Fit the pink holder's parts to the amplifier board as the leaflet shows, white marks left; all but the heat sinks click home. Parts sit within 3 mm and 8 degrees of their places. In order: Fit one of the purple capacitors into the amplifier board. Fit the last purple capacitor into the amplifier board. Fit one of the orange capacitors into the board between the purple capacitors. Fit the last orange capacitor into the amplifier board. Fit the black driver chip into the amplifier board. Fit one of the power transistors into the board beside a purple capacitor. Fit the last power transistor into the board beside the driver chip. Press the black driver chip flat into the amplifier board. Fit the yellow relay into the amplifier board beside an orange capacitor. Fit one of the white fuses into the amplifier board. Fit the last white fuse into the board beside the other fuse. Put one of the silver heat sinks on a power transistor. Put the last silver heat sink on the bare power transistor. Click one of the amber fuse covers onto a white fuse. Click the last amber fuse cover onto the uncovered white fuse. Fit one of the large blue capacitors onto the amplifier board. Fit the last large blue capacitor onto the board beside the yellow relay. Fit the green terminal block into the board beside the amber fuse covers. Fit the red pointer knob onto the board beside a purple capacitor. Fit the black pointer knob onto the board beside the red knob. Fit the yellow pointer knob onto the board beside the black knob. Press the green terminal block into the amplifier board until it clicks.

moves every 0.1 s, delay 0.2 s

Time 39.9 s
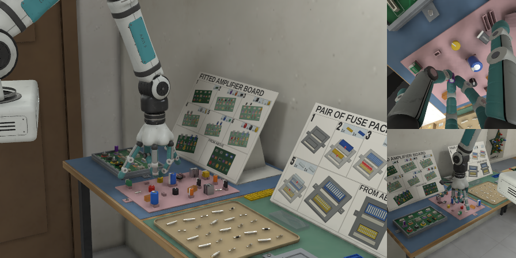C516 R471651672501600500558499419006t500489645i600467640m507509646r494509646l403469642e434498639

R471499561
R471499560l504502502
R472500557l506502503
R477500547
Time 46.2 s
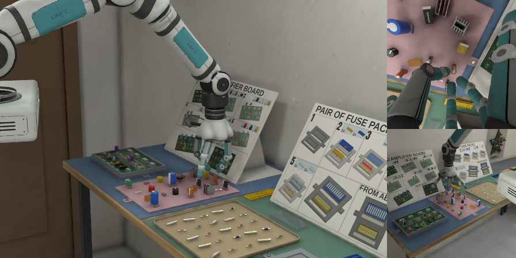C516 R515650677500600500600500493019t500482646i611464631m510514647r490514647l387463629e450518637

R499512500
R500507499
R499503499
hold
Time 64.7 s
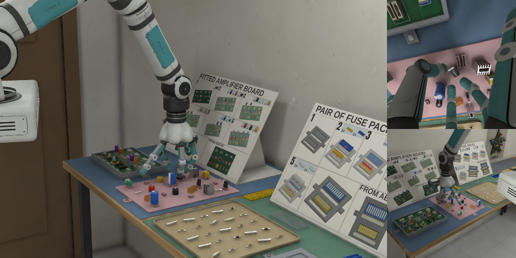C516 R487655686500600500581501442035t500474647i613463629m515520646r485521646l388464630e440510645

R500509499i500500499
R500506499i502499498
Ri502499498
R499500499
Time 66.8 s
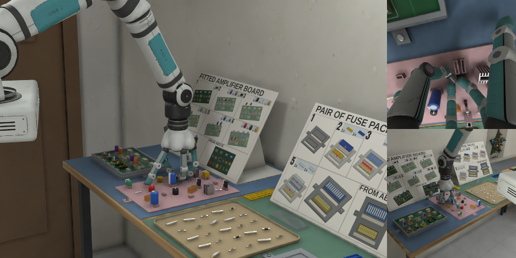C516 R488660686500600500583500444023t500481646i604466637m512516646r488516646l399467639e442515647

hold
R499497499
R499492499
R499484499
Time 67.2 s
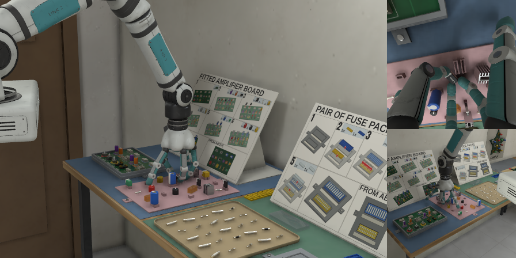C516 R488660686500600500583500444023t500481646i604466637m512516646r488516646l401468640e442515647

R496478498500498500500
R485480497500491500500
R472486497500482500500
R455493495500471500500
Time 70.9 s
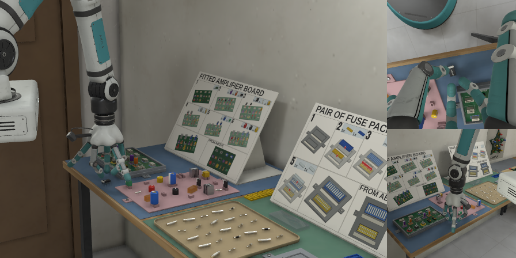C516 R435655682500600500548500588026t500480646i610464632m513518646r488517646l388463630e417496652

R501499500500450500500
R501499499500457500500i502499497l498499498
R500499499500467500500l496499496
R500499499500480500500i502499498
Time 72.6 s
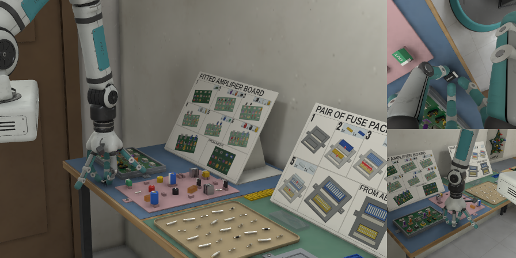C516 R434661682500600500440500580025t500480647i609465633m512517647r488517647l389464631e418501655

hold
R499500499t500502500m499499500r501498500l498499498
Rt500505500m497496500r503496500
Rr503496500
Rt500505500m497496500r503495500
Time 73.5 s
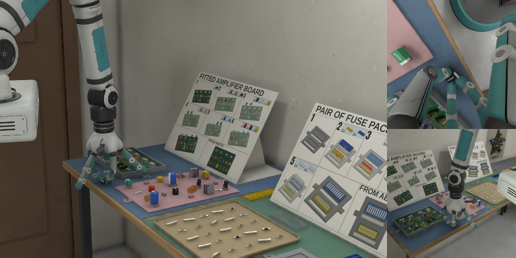C516 R434661683500600501440499580015t500485648i609465633m509513648r491513648l389464631e418501656

Rt500506497i499500501l503501503
Ri497501502l505501504
Ri497501502r502496498l505502504
Ri497501502
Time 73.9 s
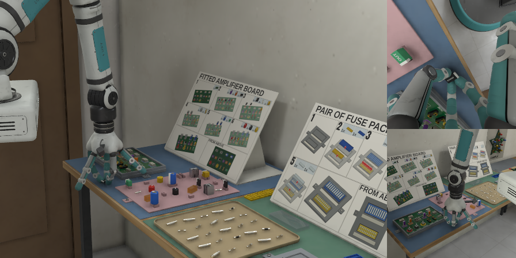C516 R434661682500600501440499580013t500486647i608465633m508512646r492512647l390464632e418501656

Ri495502504l504502503
Ri494502504r501496498l505502504
hold
hold
R500497500500502500500i498501501
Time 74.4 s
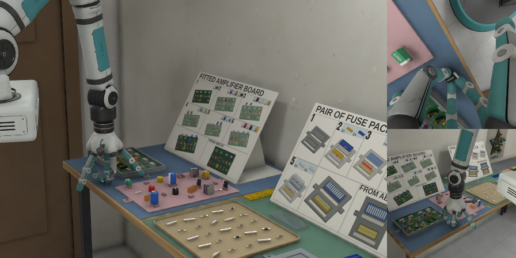C516 R434661682500600501440500580013t500486647i602467638m508512646r492512647l397467637e418501656

R501492505500507500500
R503482517500519500500
R506474528500530500500
R508475537500540500500
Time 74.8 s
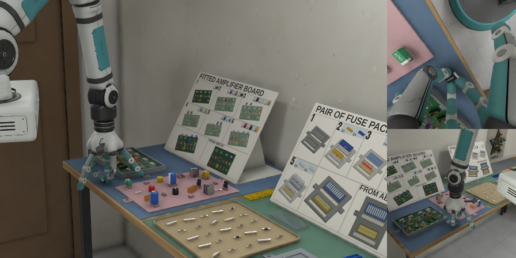C516 R434660683500600500444500583013t500486647i598468640m508512646r491512647l399468639e418500655

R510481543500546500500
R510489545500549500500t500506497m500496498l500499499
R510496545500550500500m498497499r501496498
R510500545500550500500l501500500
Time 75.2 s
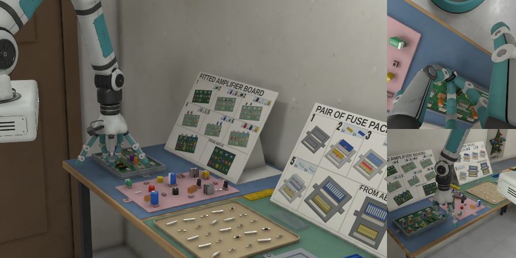C516 R438650699500600500496500600012t500487646i598469640m508511646r492512647l400468639e414498656

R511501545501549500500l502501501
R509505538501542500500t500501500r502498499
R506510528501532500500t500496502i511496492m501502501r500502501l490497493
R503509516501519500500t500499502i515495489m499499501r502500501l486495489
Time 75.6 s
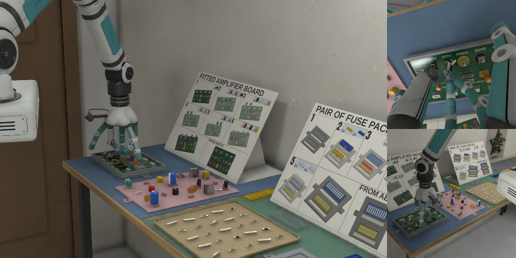C516 R443650719500600499565500576005t500491644i598469640m506509645r492509645l401468639e415507662

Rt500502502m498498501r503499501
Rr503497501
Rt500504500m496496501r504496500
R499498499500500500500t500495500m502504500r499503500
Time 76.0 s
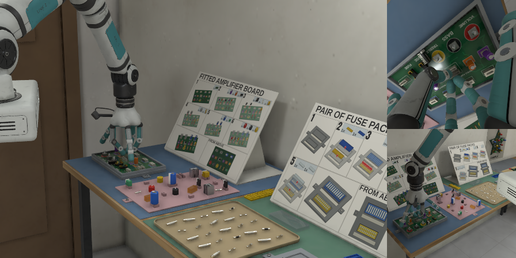C516 R445654727500600500586500552006t500490646i611464631m507509647r492509647l390464631e416514666

R499495499500499500500t500490500m504508500r496507499
R499493498500493500500t500487500m506510499r493511500
R498492497500483500500t500488500m507510499r493510499
R496493495500471500500t500492500r495507500
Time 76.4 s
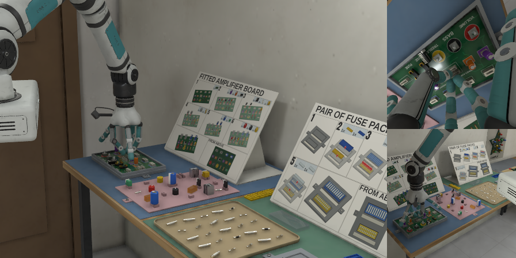C516 R445653727500600500585500552009t500488647i613464629m508510647r492510647l388463629e415514666

R494496495501459499500m503505500
R494498494501452499500
R494499493500449500500
R494499493500448500500
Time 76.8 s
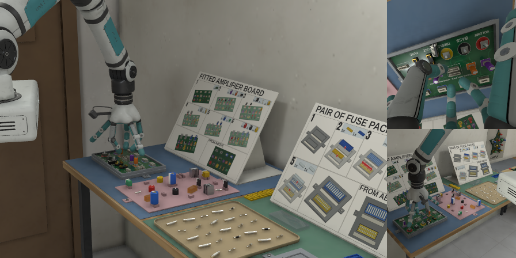C516 R444650726500600500557500582032t500476647i613464629m514519646r485519647l388463629e414511665

R493499493501448500500
R493499493501448500500
R494499492501448500500
R494499492500449500500
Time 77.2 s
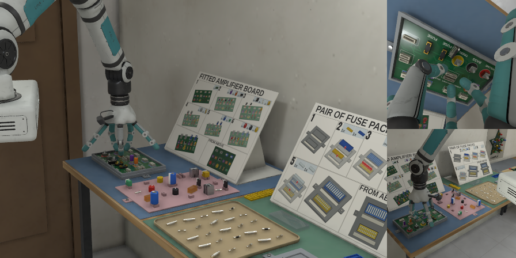C516 R441651723500600501483499599033t500475647i613464629m514520647r485520647l388463629e414509664

R494499493500450500500
R494499494500450501500
R494499493500449501500
R494498493501449500500
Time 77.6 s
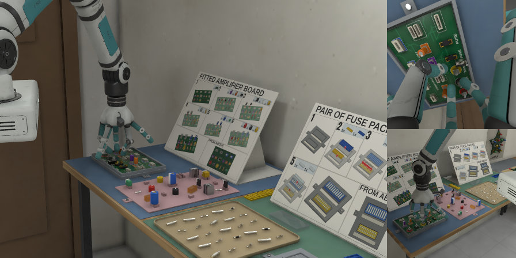C516 R439651721499600501419498559034t500475647i613464629m514520647r485520647l388463629e413507663

R494498493501449500500
R494499494500454501500
R495500495499464501500
R497499496500476500500
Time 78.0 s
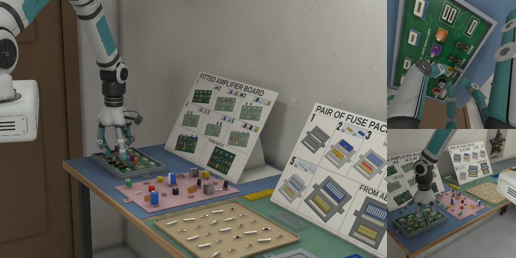C516 R436650718497600500401498486034t500475647i613464629m514520647r485520647l388463629e412506663

R498499497500488500500
hold
hold
R500502497
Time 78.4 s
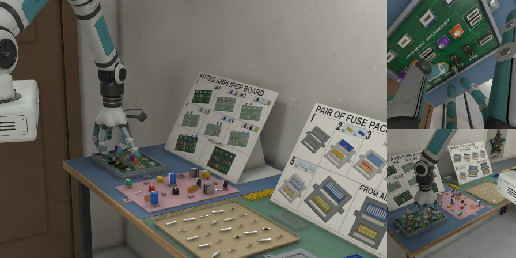C516 R435651717497600499414497450034t500475647i613464629m514520647r485520647l388463629e412506663

R499506495
R499510495
R500512497
R500510499
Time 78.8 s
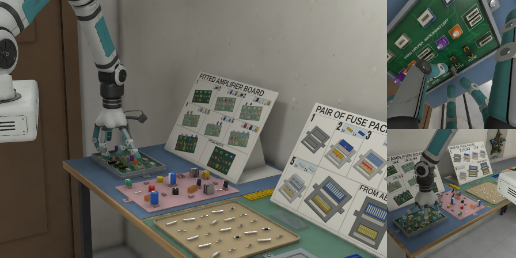C516 R435652716497600498414496450034t500475647i613464629m514520647r485520647l388463629e412506663

R499506499
R499502499
hold
Rr500501500
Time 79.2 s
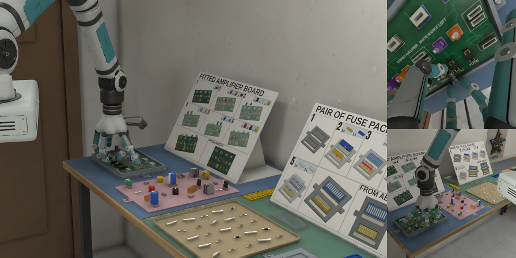C516 R435656716497600498414496450033t500475647i613464629m514520646r485520647l388463629e413509664

Rt500502500m499499500r501499500
Rt500505500m498496500r503497500
Rt500505500
Rt500505500m498496500r503497500
R500501498t500505500m497497500r503496500
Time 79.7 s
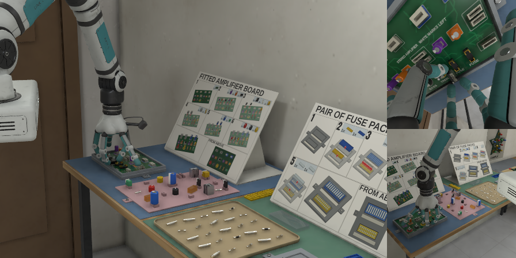C516 R435656716497600498414496450031t500477647i613464629m514519646r486519646l388463629e413509665

Rt500501500m497497500
Rm500501500r502496500
Rt500504498m499499499r501499499l500501501
Rt500508496i497501502m498497498r502497498l503501503
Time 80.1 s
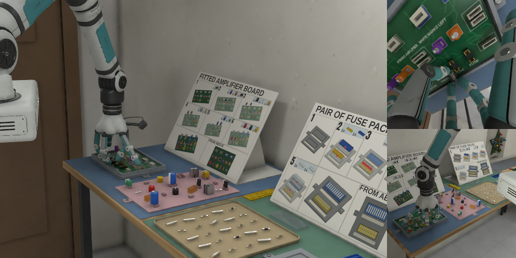C516 R435656716497600498414496450022t500481647i613464629m511516647r489515647l388463629e413509664

Ri494502505m497496498l506502505
Ri494502505l506502505
Rt500506498i494502505l506502505
Ri494502505l506502505
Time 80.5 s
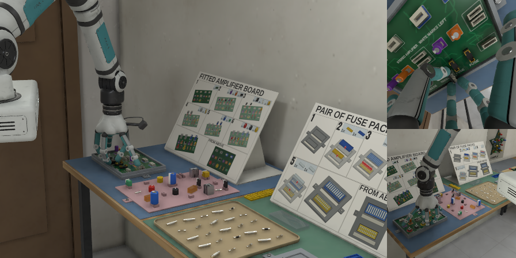C516 R435657716497600498414496450021t500483646i610465632m511516646r489514646l390464632e413509665

Rt500505498i494502505r502498499l506502505
Ri494502504m498496498l506502504
Rl505502504
hold
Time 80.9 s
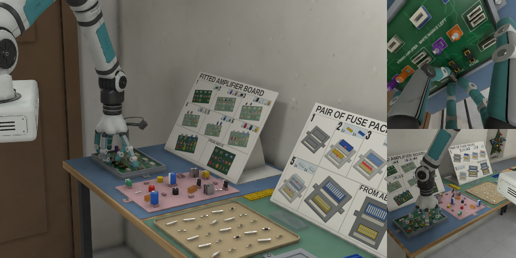C516 R435657716497600498414496450021t500483647i603467638m511516646r489514646l397466637e413509665

Ri496501502m498496498r503498498l503501502
Ri496501502l499500499
Ri496501502
R499499498m498496499r502499499l500500499
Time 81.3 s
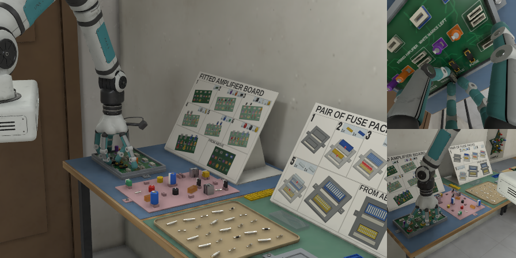C516 R435657716497600498414496450020t500483647i598469641m512516646r490514646l402468641e413509665

R499497498
R499495498i499500501m497496498l504501502
R499493499l504501502
R499491499t500502499i502499499m498498499r502500500l501500501
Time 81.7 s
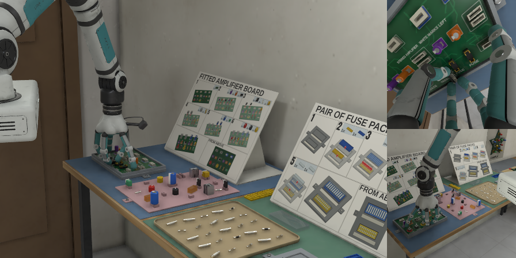C516 R435656716497600498414496450020t500483647i594470642m512516646r490514646l402468641e413509664

R499489499t500502499i503499498r500499500l499500499
R499489499l497499499
R499490499t500501500i503499498l497499498
R499494499i503499498l497499498
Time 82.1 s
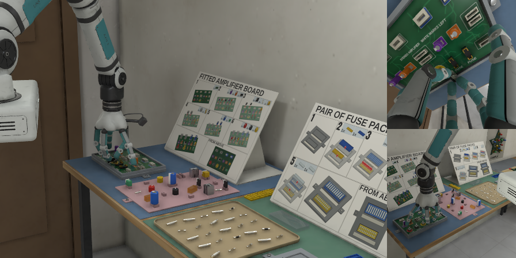C516 R435653716497600498414496450016t500486645i595469642m511514646r491514645l404469642e412507663

Ri503499498l498499498
Ri503499498l497499498
hold
hold
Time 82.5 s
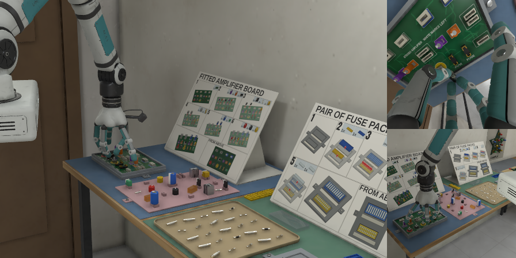C516 R435651716497600498414496450016t500486646i599468640m511514646r491513645l401468640e412505662

R499498497500501499500
R499497495500504499500i501500499
R498496490500512500500
R498497484500522500500
R497497475500532500500
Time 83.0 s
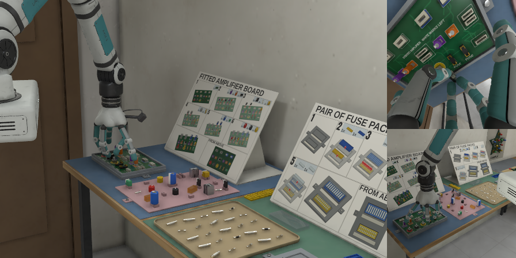C516 R435650715498600498412497452016t500486646i601467639m511514646r491513645l399467638e411504662

R497497470500540500500
R498498468500544500500t500502499i500500501
R500499468500546500500i499500501m498498499r501499500l502500501
R502500468500547500500t500503499i497501502l503501502
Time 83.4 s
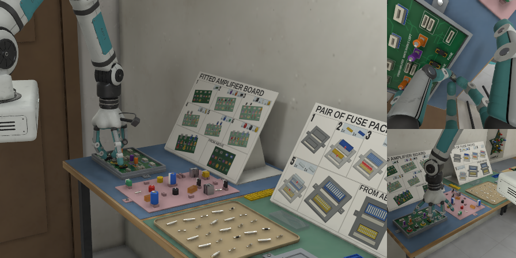C516 R434649705497600500400497495016t500486646i601467638m511514646r491513645l399467638e412499658

R503501470501547500500i496501503m498497498r501498499l504502503
R505504473502542502500t500503499i495501503r502498499l505502503
R505507478503536503500i495501503m498496498
R504510484504526504500i497501501l503501502
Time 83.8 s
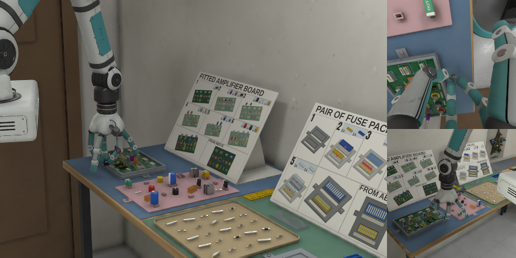C516 R434650692497600503421496561015t500487645i599468640m510514646r491513645l401468640e414495652

R502512490505516504500i498501501m497496498l502501501
R501512494505507503500
R501510497505502502500i499501501
R500508498504500502500
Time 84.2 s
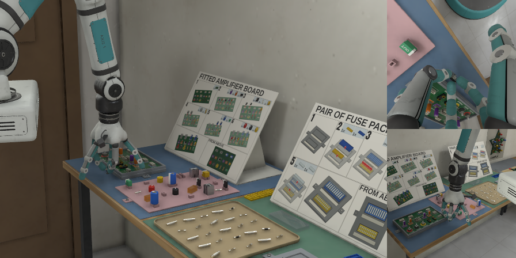C516 R436654686494599510452488587014t500487645i595469642m511514646r491512645l405469642e420496650

R500505499503500501500
R500502499r502499499
R499500498501500500500
hold
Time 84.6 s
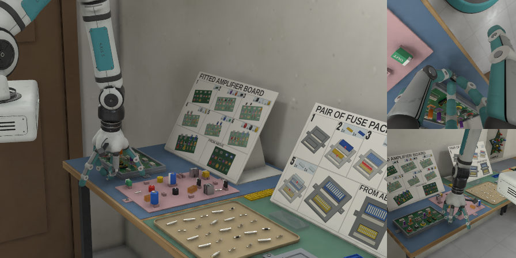C516 R437658685492598516454482587014t500487646i594470643m511514646r491512645l406470643e423499651

hold
R499501499500501500500
R499502499500501501500
R499502499
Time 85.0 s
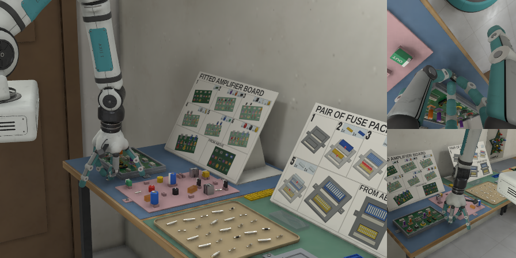C516 R436658685492598517454481587014t500487646i594470643m511514646r491512645l406470643e423499650

R500501499t500502499m497497499r502500500
Rt500501500m499499500r501500500
Rt500499500m500501500r499500500
Rm501501500r499501500
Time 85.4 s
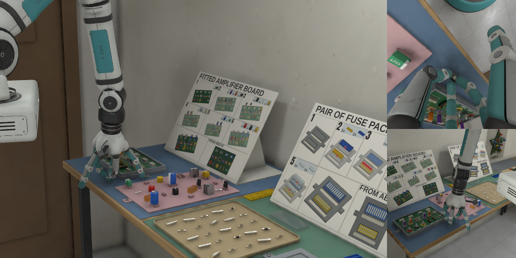C516 R436659685491598517455481587014t500487646i594470643m511514646r491512645l406470643e424500651

Rt500499500
Rt500499500m501502500r499502500
Rt500497500m502503500r498503500
Rt500497500m503504500
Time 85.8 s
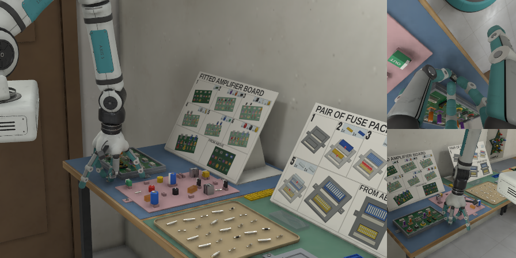C516 R436659685491598517455481587016t500486646i594470643m511514646r491512645l406470643e424500651

Rt500495500i508497495m502502500l492497495
Rt500495501i513496492m500501501r499502501l488496493
Ri513496491r499502501l488496492
Ri510496492r499502501l489496492
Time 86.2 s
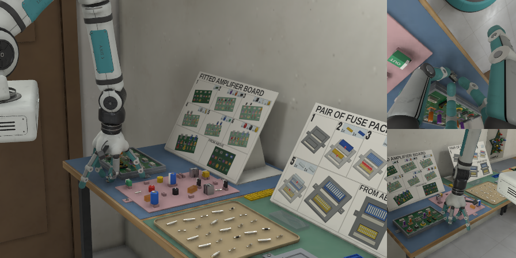C516 R436659685491598517455481587023t500483646i595470642m513518646r489515645l405469642e424500651

Ri504498496l493497493
Ri507497493l494498495
Ri506498495
Rt500498500m501501499r499502500
